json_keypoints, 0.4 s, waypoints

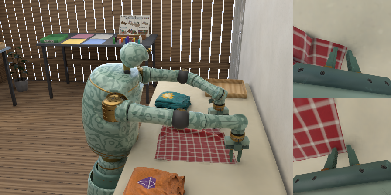R 682 -161 18, 0 1 -100, 100 9 0, 27. L 609 170 17, 0 1 -100, 96 27 0, 26. Base. Camera 490 -1494 919, -16 90 -40, 99 17 -3
{"right": {"points": [682.0, -162.5, 138.4, 659.0, -163.4, 18.3, 705.7, -159.1, 18.5]}, "left": {"points": [609.5, 169.0, 136.5, 631.5, 176.2, 16.6, 587.3, 163.6, 16.5]}, "base": [0.0, 0.0, 0.000]}

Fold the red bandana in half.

{"right": {"points": [682.2, -162.2, 133.6, 659.3, -163.1, 13.5, 705.9, -158.8, 13.7]}, "left": {"points": [610.0, 169.1, 130.3, 632.0, 176.3, 10.3, 587.7, 163.7, 10.2]}}
